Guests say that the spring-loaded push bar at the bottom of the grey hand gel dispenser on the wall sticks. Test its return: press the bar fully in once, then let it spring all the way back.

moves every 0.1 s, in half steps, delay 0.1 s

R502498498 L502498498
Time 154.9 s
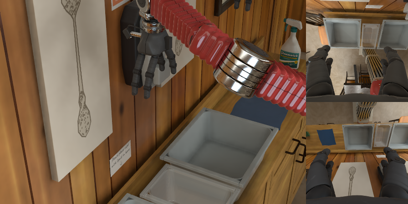C532 R579646642500600500450500414126t518426647i518574647m482574647r482426647e656604663 L500667549500600500550500586126t518574647i518426647m482426647r482574647e546623482

Lt500492503i500504502m500504502r500496502
Lt500463510i500519507m500519507r500486506
Lt500431507i500542510m500542510r500463510
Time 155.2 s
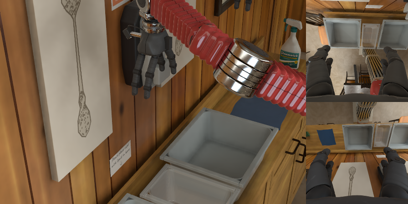C532 R579646642500600500450500414126t518426647i518574647m482574647r482426647e656604663 L500667549500600500550500586126t518572647i518427647m482427647r482573647e546623482

L502496500t500410489i500553507m500553507r500443507
Lt500424476i500549502m500549502r500455504
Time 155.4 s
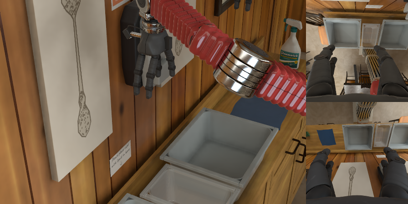C532 R579646642500600500450500414126t518426647i518574647m482574647r482426647e656604663 L500668549500600500550500586078t518538657i518443653m482443653r482560652e546623482

Lt500457479i500530499m500530499
Li500511499m500507500
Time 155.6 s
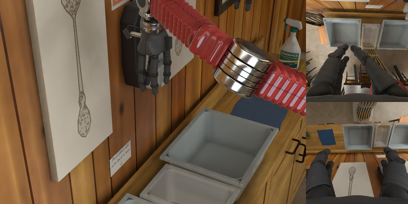C532 R579646642500600500450500414126t518426647i518574647m482574647r482426647e656604663 L500667549500600500550500586000t518482646i518473657m482477657r482525657e546623482

Lt499484488i500519497m500501499r500491498
Lt495494494i500529488m500509491r500483489
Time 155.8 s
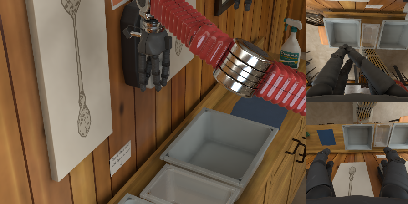C532 R579646642500600500450500414126t518426647i518574647m482574647r482426647e656604663 L500667549500600500550500586000t518478645i518469658m482487656r482516656e546623482

Lt488509500i500524472m500507474r500491473
Lt484520501i500518458m500500458r500499459
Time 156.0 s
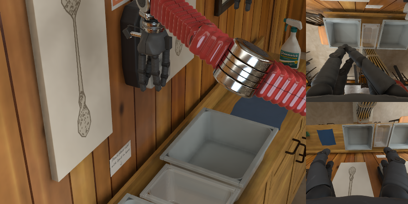C532 R579646642500600500450500414126t518426647i518574647m482574647r482426647e656604663 L500667549500600500550500586000t517479645i518472657m482491654r482508654e546623482

Lt487519501i500512458m500497463r500506462
Lt495512500i500503473m500497478
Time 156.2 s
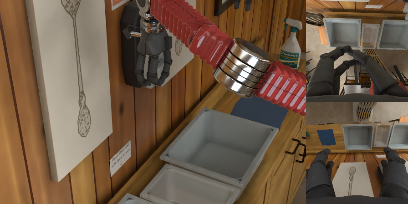C532 R579646642500600500450500414126t518426647i518574647m482574647r482426647e656604663 L500667549500600500550500586000t506488645i518485638m482493633r482505633e546623482

Lt498506500i500496491m500500490
Lt499502500i500498497m500498496r500503497
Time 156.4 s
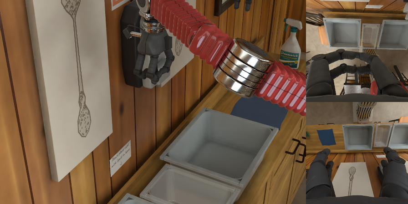C532 R579646642500600500450500414126t518426647i518574647m482574647r482426647e656604663 L500667549500600500550500586000t501499645i518489613m482491613r482509611e546623482

Lt499500500
L508500504502500504500t499500501i500500498m500498499
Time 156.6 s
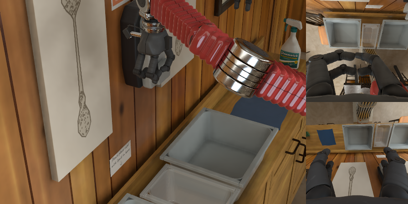C532 R579646642500600500450500414126t518426647i518574647m482574647r482426647e656604663 L500667549500600500550500586000t501501645i518488610m482491609r482510609e546623482

L515506515506500510500i500501499
L525512525509500516500t500500501
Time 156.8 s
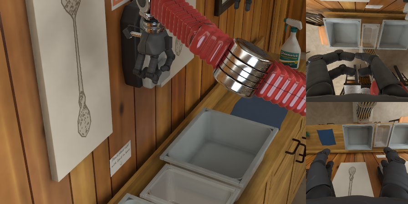C532 R579646642500600500450500414126t518426647i518574647m482574647r482426647e656604663 L501668550498600501550500586000t500501646i518487609m482489608r482511608e546623481

L534518536513498523500t500499500i500501499
L540522544515498527500t500499500
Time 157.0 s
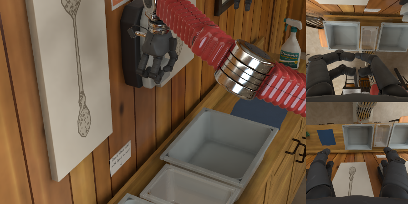C532 R579646642500600500450500414126t518426647i518574647m482574647r482426647e656604663 L502669552494600503550500586000t500501646i518488609m482489608r482511608e547623480

L544526550517500529500
L545530554519500531500e509494484
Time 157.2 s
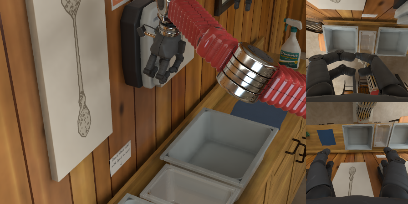C532 R579646641500600500450500414126t518426647i518574647m482574647r482426647e656604663 L506672556484598508549501587000t500500646i518488608m482489608r482511608e547623477

L543530554519500531500
L543530554518500533500
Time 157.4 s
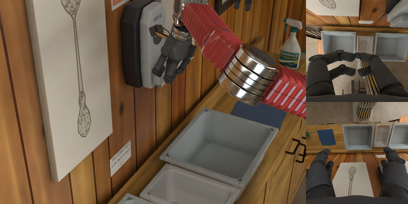C532 R579646642500600500450500414126t518426647i518574647m482574647r482426647e656604663 L511676564471594515549501587000t500500646i518488608m482489608r482511608e549622475

L541530554518500533500
L539530556518500533500
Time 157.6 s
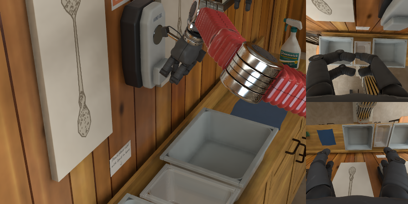C532 R579646641500600500450500414126t518426647i518574647m482574647r482426647e656604663 L514678568462591520549501587000t500500646i518488608m482489608r482511608e549622476

L537532556519500531500
L533532554519502529500e494490544
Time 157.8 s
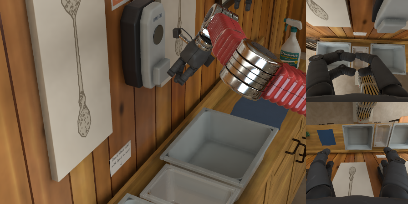C532 R579646641500600500450500414126t518426647i518574647m482574647r482426647e656604663 L518681574452584525549502587000t500500646i518488608m482489608r482511608e548621478

L526528547517502527500
L520522539513500523500
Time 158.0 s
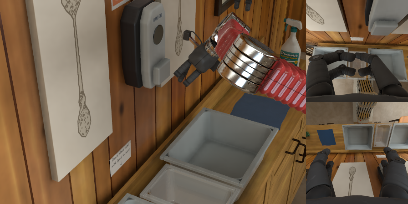C532 R579646642500600500450500414126t518426647i518574647m482574647r482426647e656604663 L521685580444577530549501587000t500500646i518488608m482489608r482511608e548620483

L515514529511500517500
L509508518508500510500
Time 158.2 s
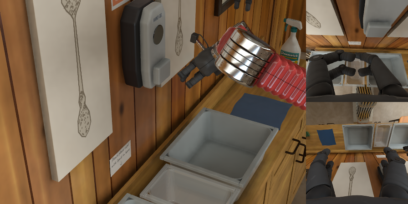C532 R579646642500600500450500414126t518426647i518574647m482574647r482426647e656603663 L523687585437570534549501587000t500500646i518488608m482489608r482511608e547620488

hold
R502496498
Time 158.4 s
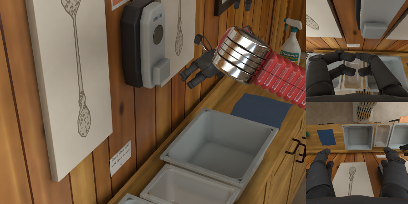C532 R579646642500600500450500414126t518426647i518574647m482574647r482426647e656603663 L523688587435566536549501587000t500500646i518488608m482489608r482511608e546620491

hold
hold
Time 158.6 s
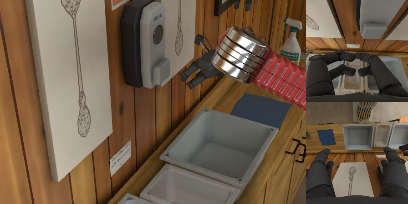C532 R579646642500600500450500414126t518426647i518574647m482574647r482426647e656603663 L523689587434566536549501587000t500500646i518488608m482489608r482511608e546620491

hold
hold
L502496498
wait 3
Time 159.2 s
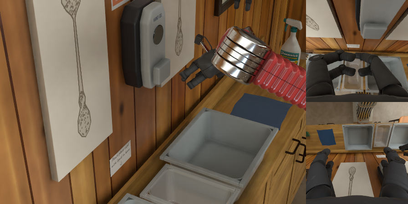C532 R579646642500600500450500414126t518426647i518574647m482574647r482426647e656603663 L523688587434566536549501587000t500500646i518488608m482489608r482511608e546620491

L499502512504502506500
L497510526507502512500
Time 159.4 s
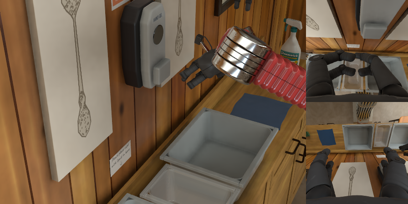C532 R579646642500600500450500414126t518426647i518574647m482574647r482426647e656603663 L523688587434566537549501587000t500500646i518488608m482489608r482511608e546620491

L496520540511500521500
L494522550515500525500
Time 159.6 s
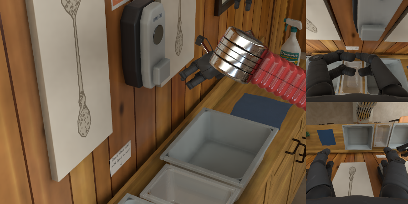C532 R579646641500600500450500414126t518426647i518574647m482574647r482426647e656603663 L523690591431561539550501587000t500500646i518488608m482489608r482511608e545621493

L495526556517502527500e484528575
L495524554517502527500
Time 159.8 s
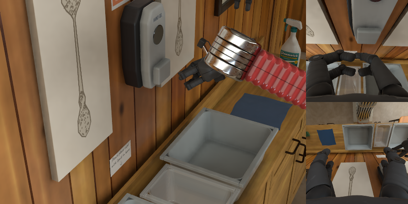C532 R579646642500600500450500414126t518426647i518574647m482574647r482426647e656603663 L522692596426552542549501587000t500500646i518488608m482489608r482511608e543624500

L491522552517502527500
L486520549517502527500
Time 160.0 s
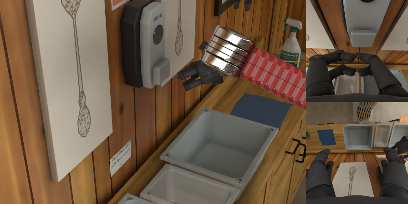C532 R579646642500600500450500414126t518426647i518574647m482574647r482426647e656604663 L521695602422543545550500587000t500500646i518488608m482489608r482511608e542627508

L480514541513502523500
L474508531511500517500
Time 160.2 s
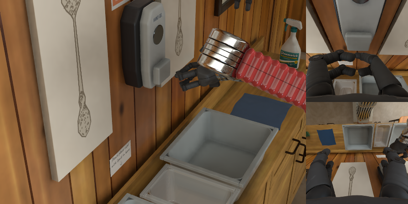C532 R579646642500600500450500414126t518426647i518574647m482574647r482426647e656604663 L519697607418533548551500586000t500500646i518488608m482489608r482511608e540631515

L473500523508500510500
L473498517
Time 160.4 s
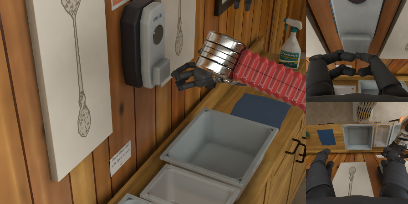C532 R579646642500600500450500414126t518426647i518574647m482574647r482426647e656604663 L515698611417526549550500586000t500500646i518488608m482489608r482511608e539636519

L475496513e502500506
L477498511
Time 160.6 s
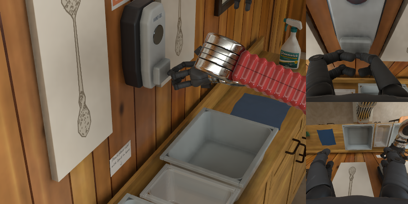C532 R579646642500600500450500414126t518426647i518574647m482574647r482426647e656604663 L513698612417526549551500586000t500500646i518488608m482489608r482511608e539636519

L479496511
L479496511
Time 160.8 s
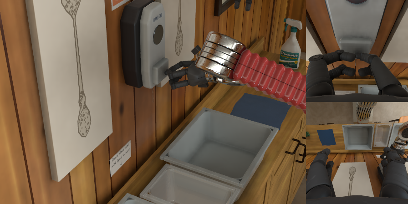C532 R579646641500600500450500414126t518426647i518574647m482574647r482426647e656604663 L511698613417526549551500586000t500499646i518488608m482489608r482511608e539636520

L480496509
L480496509t501501501
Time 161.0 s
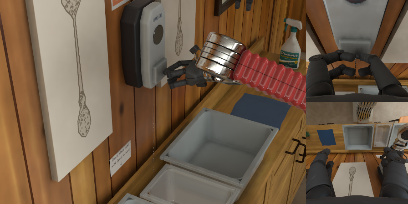C532 R579646641500600500450500414126t518426647i518574647m482574647r482426647e656604663 L510698614417526549551500586000t500499646i518488608m482489608r482511608e539636520

L482496505t501502502
hold
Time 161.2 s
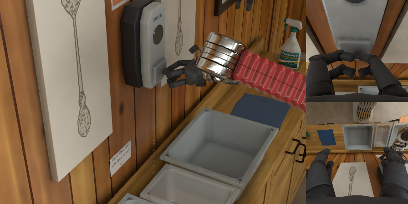C532 R580646641500600500450500414126t518426647i518574647m482574647r482426647e656604663 L510698615417526549551500586000t500497645i518488608m482489608r482511608e539636520

Lt501504503
Lt501505503
